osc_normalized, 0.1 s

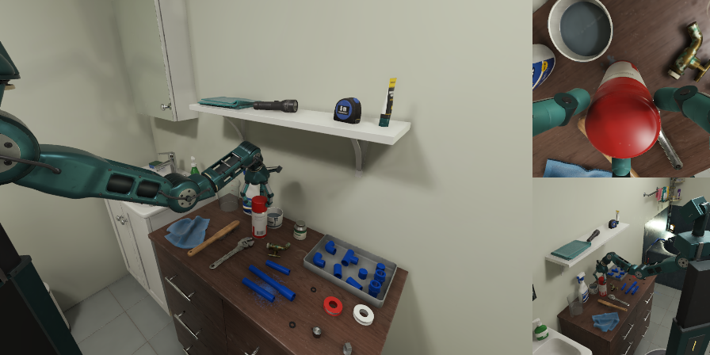R 527 432 168, 8 2 -100, -32 -95 -4, 65, tips 0 -39 152, 35 20 152, -36 21 152. Camera 464 -391 654, 10 90 -42, 99 -11 0

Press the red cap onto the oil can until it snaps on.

[-0.001, -0.003, 0.008, 0.018, -0.073, 0.070, -0.12, 0.000, -0.040, 0.003, 0.034, 0.020, 0.003, -0.038, 0.024, 0.000]
